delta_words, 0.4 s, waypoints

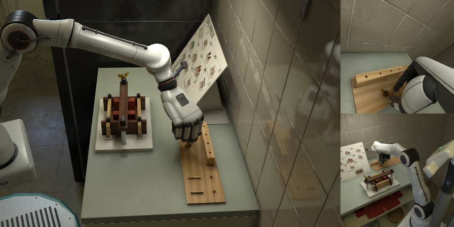R 86 892 983, -1 100 0, 69 0 -73, 5, tips 21 48 176, 22 85 178, 9 62 106, -14 57 94, -30 56 85. Base. Camera 950, 2 62 78, 100 -3 0

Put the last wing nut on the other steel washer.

R right 1 down 25 near 3 ccw 3 close 1t500500501i500500500m500499499r500500500l500500500 B500500500
